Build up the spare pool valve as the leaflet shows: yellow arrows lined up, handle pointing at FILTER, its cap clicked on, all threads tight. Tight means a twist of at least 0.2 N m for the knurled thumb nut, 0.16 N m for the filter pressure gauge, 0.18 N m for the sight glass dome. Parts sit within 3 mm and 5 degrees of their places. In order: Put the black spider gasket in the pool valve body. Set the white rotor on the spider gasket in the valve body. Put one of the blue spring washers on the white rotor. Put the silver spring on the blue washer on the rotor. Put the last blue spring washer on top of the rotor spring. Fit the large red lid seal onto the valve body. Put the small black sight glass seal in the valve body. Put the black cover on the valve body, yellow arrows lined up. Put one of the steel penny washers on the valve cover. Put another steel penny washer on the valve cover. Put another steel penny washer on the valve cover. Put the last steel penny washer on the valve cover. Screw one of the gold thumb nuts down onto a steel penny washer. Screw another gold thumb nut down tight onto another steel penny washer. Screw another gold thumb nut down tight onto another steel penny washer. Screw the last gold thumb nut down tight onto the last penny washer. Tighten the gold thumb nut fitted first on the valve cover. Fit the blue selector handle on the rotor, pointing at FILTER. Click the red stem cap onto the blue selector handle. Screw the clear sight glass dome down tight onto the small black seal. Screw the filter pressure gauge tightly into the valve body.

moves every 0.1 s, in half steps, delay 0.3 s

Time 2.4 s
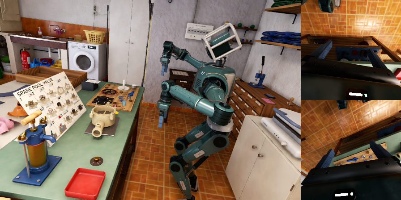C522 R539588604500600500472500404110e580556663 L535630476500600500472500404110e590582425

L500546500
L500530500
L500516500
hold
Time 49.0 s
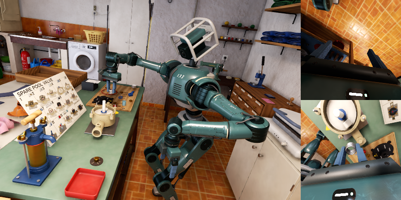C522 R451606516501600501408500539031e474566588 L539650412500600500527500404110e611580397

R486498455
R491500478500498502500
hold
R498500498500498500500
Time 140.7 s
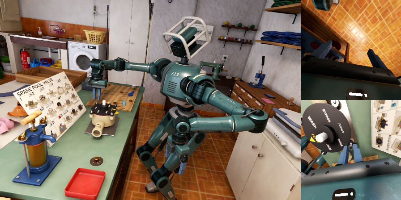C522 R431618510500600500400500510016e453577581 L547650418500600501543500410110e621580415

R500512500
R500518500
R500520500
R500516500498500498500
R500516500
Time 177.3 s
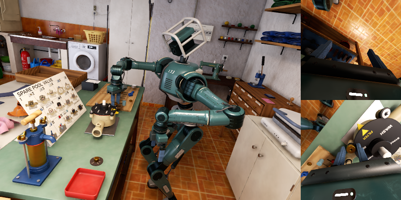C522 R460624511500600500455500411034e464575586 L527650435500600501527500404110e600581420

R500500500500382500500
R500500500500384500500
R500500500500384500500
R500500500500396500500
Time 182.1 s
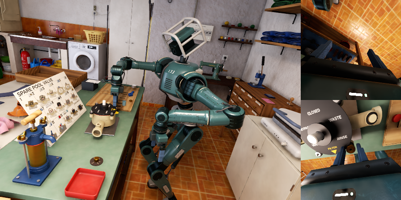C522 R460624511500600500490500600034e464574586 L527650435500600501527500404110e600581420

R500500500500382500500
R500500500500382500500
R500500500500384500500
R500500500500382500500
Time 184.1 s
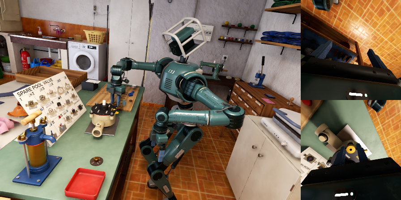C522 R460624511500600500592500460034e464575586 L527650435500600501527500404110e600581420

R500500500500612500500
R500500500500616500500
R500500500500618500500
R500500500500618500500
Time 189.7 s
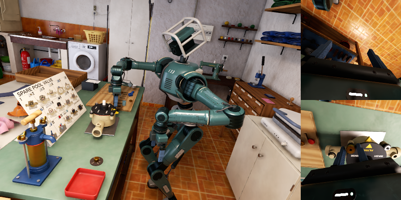C522 R460624511500600500537500407034e464575586 L527650435500600501527500404110e600581420

R500500500500420500480
R500500500500484500500
R500500500500550500500
R500500500500596500500
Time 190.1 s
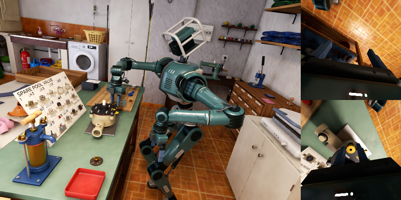C522 R460624511500600500592500461034e464575586 L527650435500600501527500404110e600581420

R500500500500612500500
R500500500500618500500
R502500500500618500500
R502500500500618498500
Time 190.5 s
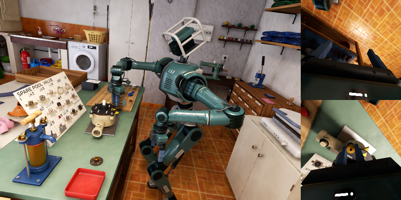C522 R460624511500600500570500429023e464575586 L527650436500600501527500404110e600581420

R502500500500618498500
R502500500500620500500
R502500500500618500500
R502500500500616500500
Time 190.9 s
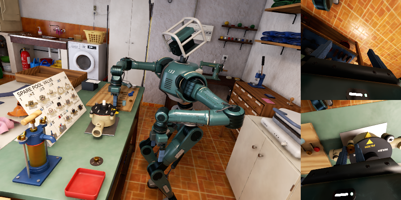C522 R460624511500600500492500400023e464575586 L527650435500600501527500404110e600581420

R502500500500616500500
R502500500500618498500
R500500500500618500500
R500500500500618500500
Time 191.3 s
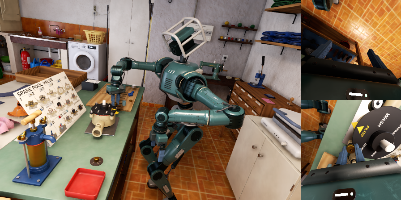C522 R460624511500600500419500441023e464575586 L527650435500600501527500404110e600581420

R500500500500618500500
R500500500500618500500
R500500500500620500500
R500500500500618500500
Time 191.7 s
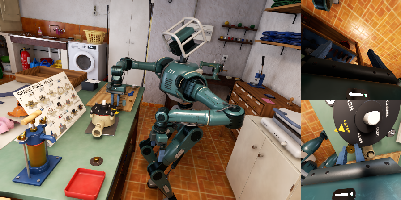C522 R460624511500600500402500522023e464575586 L527650435500600501527500404110e600581420

R500500500500618500500
R500500500500618500500
R500500500500618500500
R500500500500618500500
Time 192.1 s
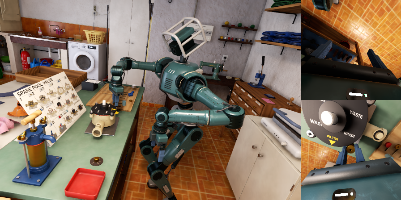C522 R460624511500600500453500588023e464574586 L527650435500600501527500404110e600581420

R500500500500618500500
R500500500500620500500
R500500500500618500500
R500500500500604500500
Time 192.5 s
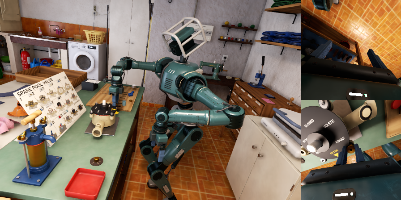C522 R460624511500600500535500594023e464574586 L527650435500600501527501404110e600581420

R500500500500586500500
R500500500500550500500
hold
R500500500500504500500
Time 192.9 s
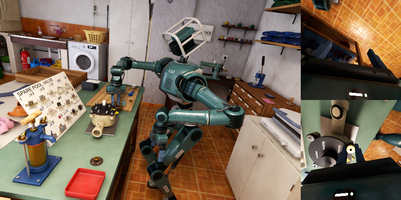C522 R460624511500600500591500541023e464574586 L527650435500600501527500404110e600581420

hold
hold
R500500500500498500512
hold
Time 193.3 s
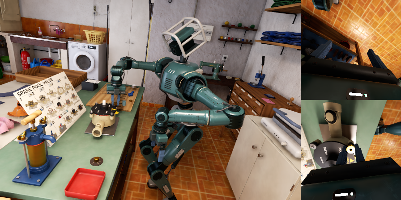C522 R460624511500600500596500526023e464574586 L527650435500600501527500404110e600581420

R500500500500500500500
hold
hold
R500494500
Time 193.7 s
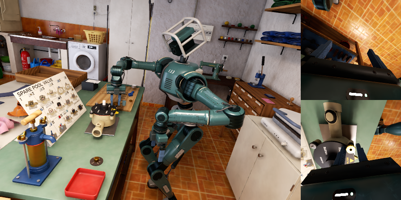C522 R460624511500600500596500527035e464574586 L527650435500600501527500404110e600581420

R500486500
R500474502
R498466506500496500500
R495470520500484500500
R492482538500472500500
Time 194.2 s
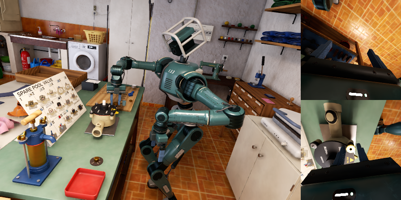C522 R460623511500600500596500527035e464573586 L527650435500600501527500404110e600581420

R487492565500452500500
R484498587500434500500
R483500599500424500500
R483500605500420500500
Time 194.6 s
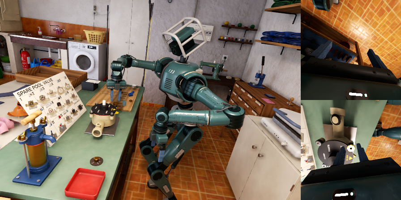C522 R459618515500600500593500537035e464570590 L527650435500600501527501404110e600581420

R484500609500418498500
R486502611502418498500
R488502609502418500500
R488502609500418500500
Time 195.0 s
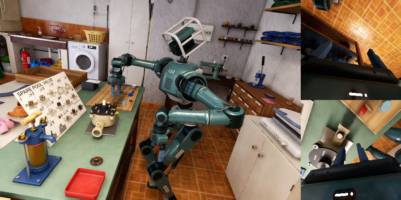C522 R456617535499600499562501578035e463572609 L527650435500600501527501404110e600581420

R490508611500418500500
R492518611500418500500
R494526610500416500500
R494534612500416500500
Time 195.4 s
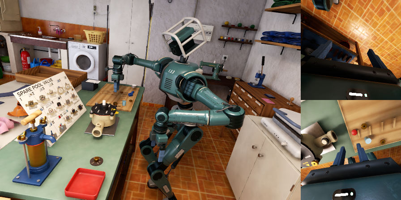C522 R454617558500600500508500600035e468574631 L527650435500600501527501404110e600581420

R496538612500418500500
R498540612500418502500
R500540610500418502500
R500540612502418500500
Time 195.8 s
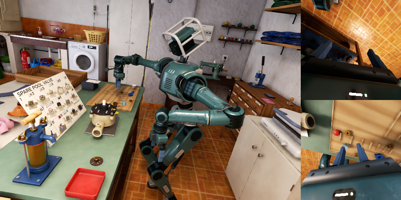C522 R452623582500600499450501587035e480578651 L527650435500600501527501404110e600581420

R502542614502416500500
R502540612500418500500
R503540606500422502500
R505538596500430502500
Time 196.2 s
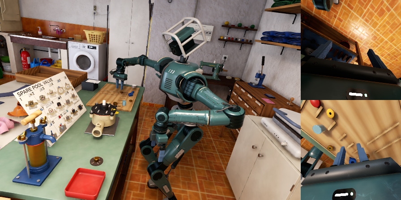C522 R452631605500600500410500544035e496579667 L527650435500600501527501404110e600581420

R504534574500446500500
R503526550500464500500
R501516524500480500500
R500508508
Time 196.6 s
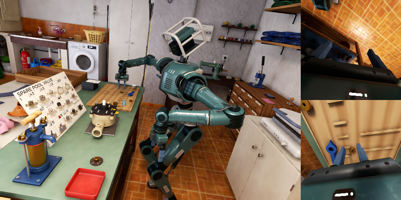C522 R454640628499600499400499491035e512578675 L527650436500600501527501404110e600581420

hold
hold
hold
R500504500
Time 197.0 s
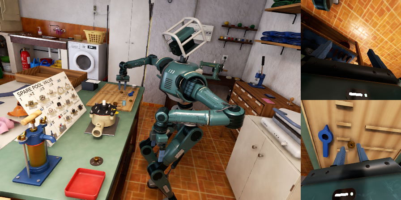C522 R454644635500600499404500473035e516577676 L527650435500600501527501404110e600581420

R500510500
R500522502502500500500
R498530504
R498530502
R500524500
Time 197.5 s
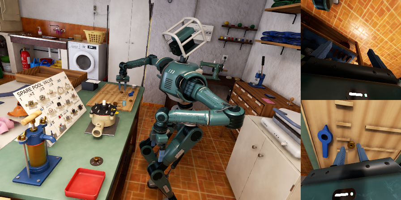C522 R454645635500600499404500473035e516578676 L527650435500600501527500404110e600581420

R500516500
R500510500
hold
hold
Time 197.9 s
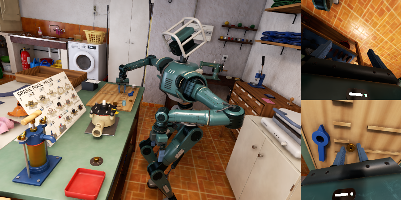C522 R454650635500600500404500473035e514578676 L527650436500600501527500404110e600581420

R500500500500500502478
hold
R500500500500500500500
R500500500
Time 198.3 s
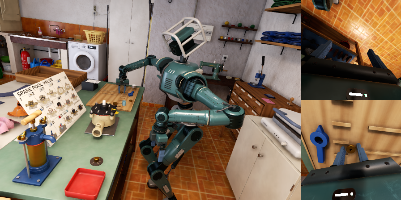C522 R454652635500600500404500473035e514579676 L527650435500600501527500404110e600581420

hold
hold
R500496500
R500490500
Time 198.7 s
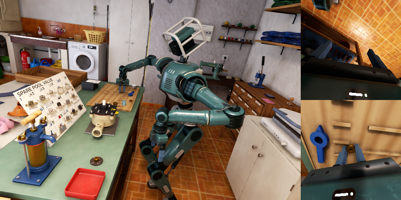C522 R454652635499600500404499473025e514578676 L527650435500600501527500404110e600581420

R500472500
R500454500
R500434500
R500422500
R498416500
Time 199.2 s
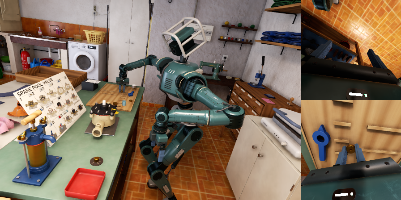C522 R454648635499600500404499473025e515578676 L527650436500600500527500404110e600581420

R498418500
R498428500
R500446500
R500466500
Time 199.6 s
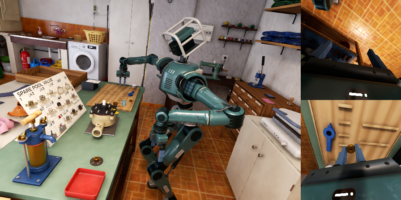C522 R454631635499600500404499473025e517577677 L527650435500600501527500404110e600581420

R500484500
R498494500
R500498500
hold
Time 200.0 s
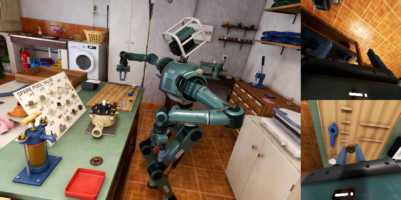C522 R454621635499600500404499473025e516576676 L527650435500600501527500404110e600581420

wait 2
B500503500
B501508500
B501515500
B501521500
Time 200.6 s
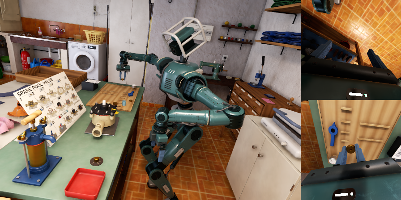C522 R454621635499600500404499473025e516576676 L527650435500600500527500404110e600581420

B501526500
B502530500
B502533500
B502536501
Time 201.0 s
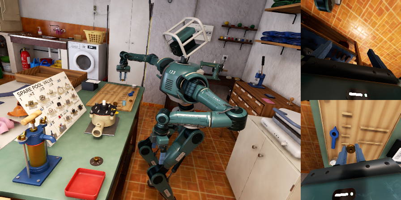C522 R455621630500600500404499473025e517576671 L528650430500600500527500404110e601581415

B502537501
B502536500
B502535500
B502533500
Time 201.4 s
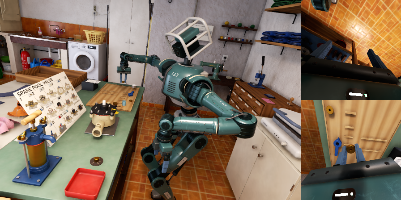C522 R458621616499600500404499473025e520576658 L531650417500600500527500404110e604581402

B502530500
B502525500
B502520500
B501515500
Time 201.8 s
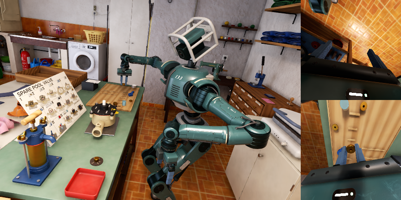C522 R461621602499600500404499473025e523576643 L535650402500600501527501404110e607581387

B500509500
hold
hold
hold
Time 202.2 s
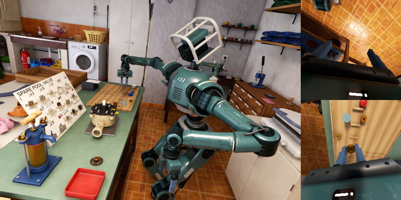C522 R463621593499600500404499473025e525576634 L537650393500600501527501404110e609581378

hold
hold
R500494500
R500488500
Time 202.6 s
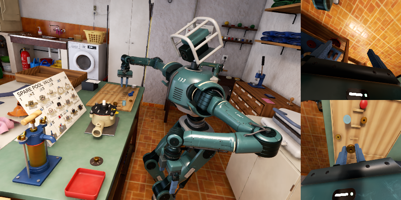C522 R463621592499600500404499473025e525576633 L537650393500600501527501404110e609581377

R500470500
R500456498
R495446490500496500500
R493448476500488500500
R487462449500476500500
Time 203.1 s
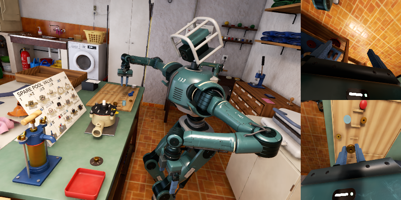C522 R463618592499600500404499473025e525576633 L537650392500600501527500404110e609581377

R480478423502464500500
R473492403502454500500
R470498391500448500500
R470500387500446500500
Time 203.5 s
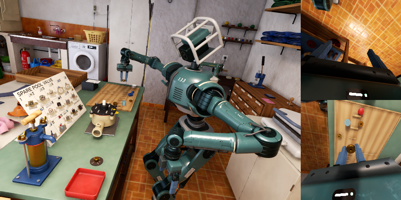C522 R462608586499600499407499464025e518576631 L537650392500600500527500404110e609581377

R470500385500446500500e416500430
R470502387500448500500e426486426 Le500502500
R470500385498446500500e434476421
R470500385498446500500e442468419
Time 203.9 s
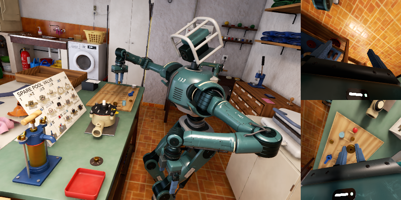C522 R455607565500600500425500433025e500578619 L537650392500600500527500404110e609581377

R468500387500446500500e445474411
R468500387500446502500
R468500385498446502500
R468500385498446502500
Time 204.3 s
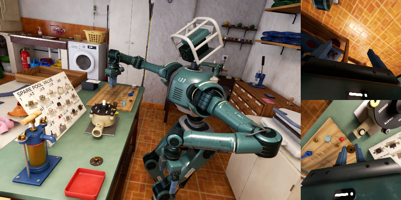C522 R449607540500600500457500410025e485573602 L537650392500600500527500404110e609581377

R468500385500446500500
R468504387500446500500
R470510389500448502500
R470518391498450502500
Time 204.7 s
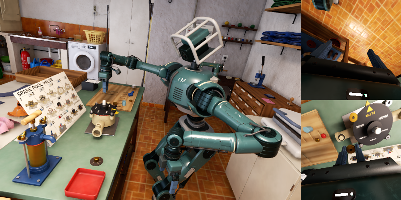C522 R442607516500600500495500400025e475571581 L537650392500600500527500404110e609581377

R471526401498454502500
R478532427500464502500
R486530453500476502500
R491522476498488500500
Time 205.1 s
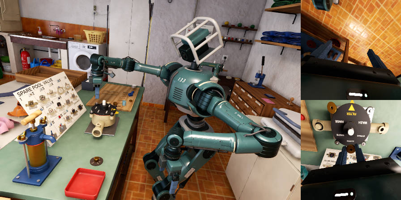C522 R435609493500600500533500406025e472570556 L537650392500600500527500404110e609581377

R496512492
R498506500500500500500
hold
hold
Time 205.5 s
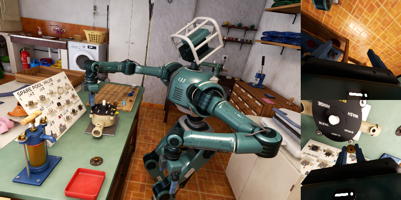C522 R432614481500600500551500414025e474571542 L537650392500600500527500404110e609581377

hold
R500502500
R502506500
R502514502
R502522504500500498500
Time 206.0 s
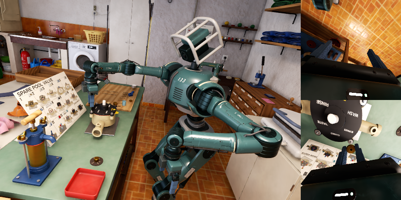C522 R432615481500600500551500414025e474572542 L537650392500600501527500404110e609581377

R502522504
R504520502
R502520502
R502520500
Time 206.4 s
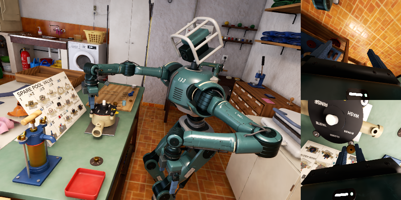C522 R432619482501600500551500414025e474573543 L537650392500600501527500404110e609581377

R500514500
R500510500
R500508500500500498500
hold
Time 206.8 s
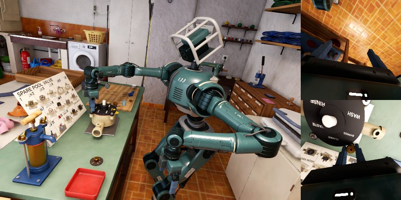C522 R432623482501600500551500414025e473575544 L537650392500600501527500404110e609581377

hold
R502502500500536500500
R502502500500576500500
R502502500500602498500
